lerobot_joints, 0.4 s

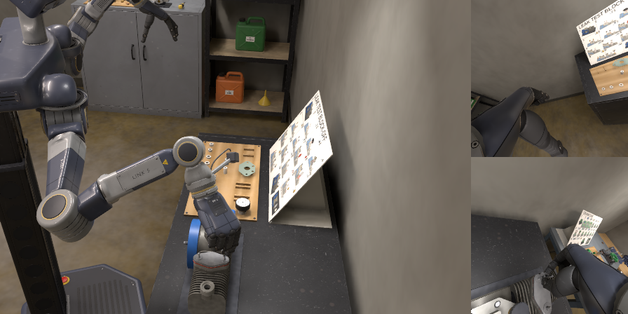R joints 89 75 -65 90 41 -95 55, 392 -610 169, 0 0 -100, 35 -94 0, 1, tips 15 36 124, 16 58 126, 7 45 62, -10 42 56, -22 41 51. L joints 71 101 -43 103 91 -103 35, 422 298 360, 0 0 -100, -100 0 0, 96, tips 15 12 123, 21 -106 124, 4 -106 125, -13 -107 122, -28 -104 102. Torso joints 620. Base. Camera 155 -1294 887, 29 79 -55, 95 -32 4
{"right_j1.pos": 89.3, "right_j2.pos": 75.4, "right_j3.pos": -65.1, "right_j4.pos": 90.0, "right_j5.pos": 41.1, "right_j6.pos": -94.7, "right_j7.pos": 55.2, "right_grip.pos": 1, "right_thumb_x.pos": 15.3, "right_thumb_y.pos": 35.6, "right_thumb_z.pos": 124.3, "right_index_x.pos": 16.2, "right_index_y.pos": 58.3, "right_index_z.pos": 125.9, "right_middle_x.pos": 6.6, "right_middle_y.pos": 44.9, "right_middle_z.pos": 62.3, "right_ring_x.pos": -10.0, "right_ring_y.pos": 42.0, "right_ring_z.pos": 56.0, "right_little_x.pos": -21.8, "right_little_y.pos": 41.2, "right_little_z.pos": 51.0, "left_j1.pos": 71.1, "left_j2.pos": 101.1, "left_j3.pos": -42.5, "left_j4.pos": 103.0, "left_j5.pos": 90.7, "left_j6.pos": -103.0, "left_j7.pos": 34.6, "left_grip.pos": 100, "left_thumb_x.pos": 15.1, "left_thumb_y.pos": 12.0, "left_thumb_z.pos": 123.1, "left_index_x.pos": 21.1, "left_index_y.pos": -105.7, "left_index_z.pos": 124.2, "left_middle_x.pos": 4.0, "left_middle_y.pos": -106.2, "left_middle_z.pos": 125.3, "left_ring_x.pos": -12.5, "left_ring_y.pos": -106.9, "left_ring_z.pos": 121.5, "left_little_x.pos": -28.1, "left_little_y.pos": -104.4, "left_little_z.pos": 102.2, "t1.pos": 620.4, "forward.pos": 0.0, "left.pos": 0.0, "turn_left.pos": 0.0}

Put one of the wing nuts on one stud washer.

{"right_j1.pos": 89.6, "right_j2.pos": 74.7, "right_j3.pos": -65.5, "right_j4.pos": 90.2, "right_j5.pos": 40.6, "right_j6.pos": -94.3, "right_j7.pos": 55.3, "right_grip.pos": 0, "right_thumb_x.pos": 15.9, "right_thumb_y.pos": 44.3, "right_thumb_z.pos": 122.1, "right_index_x.pos": 17.6, "right_index_y.pos": 49.5, "right_index_z.pos": 122.8, "right_middle_x.pos": 6.6, "right_middle_y.pos": 44.8, "right_middle_z.pos": 62.1, "right_ring_x.pos": -10.5, "right_ring_y.pos": 41.5, "right_ring_z.pos": 56.4, "right_little_x.pos": -21.0, "right_little_y.pos": 40.4, "right_little_z.pos": 51.4, "left_j1.pos": 71.1, "left_j2.pos": 101.1, "left_j3.pos": -42.5, "left_j4.pos": 103.0, "left_j5.pos": 90.7, "left_j6.pos": -103.0, "left_j7.pos": 34.6, "left_grip.pos": 100, "left_thumb_x.pos": 15.1, "left_thumb_y.pos": 12.0, "left_thumb_z.pos": 123.1, "left_index_x.pos": 21.1, "left_index_y.pos": -105.7, "left_index_z.pos": 124.2, "left_middle_x.pos": 4.0, "left_middle_y.pos": -106.2, "left_middle_z.pos": 125.3, "left_ring_x.pos": -12.5, "left_ring_y.pos": -106.9, "left_ring_z.pos": 121.5, "left_little_x.pos": -28.1, "left_little_y.pos": -104.4, "left_little_z.pos": 102.2, "t1.pos": 620.4, "forward.pos": -0.1, "left.pos": 0.0, "turn_left.pos": 0.0}
